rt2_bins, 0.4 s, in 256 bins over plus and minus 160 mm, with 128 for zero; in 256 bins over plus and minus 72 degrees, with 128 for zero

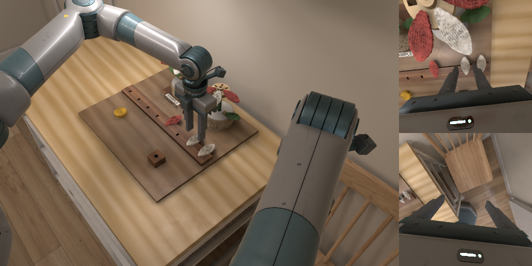R 681 30 277, 0 0 -100, 0 -100 0, 128. L 543 457 67, 0 0 -100, 62 -79 0, 44. Base. Camera 495 -268 862, 6 67 -74, 100 -8 0

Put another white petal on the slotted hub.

0 128 128 128 128 128 128 0 128 127 128 128 128 127 168 128 128 128
